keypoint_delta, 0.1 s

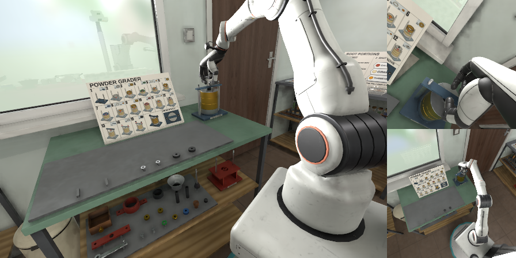R 76 206 1018, 1 100 0, -54 1 84, 12, tips 25 43 155, 25 90 157, 9 61 105, -14 58 92, -30 55 84. Base. Camera 392, -2 43 90, 100 6 0

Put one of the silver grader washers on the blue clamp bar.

R507499492502501497497500504t500500500i500500500m500500500r500499501l500500500 B500500500
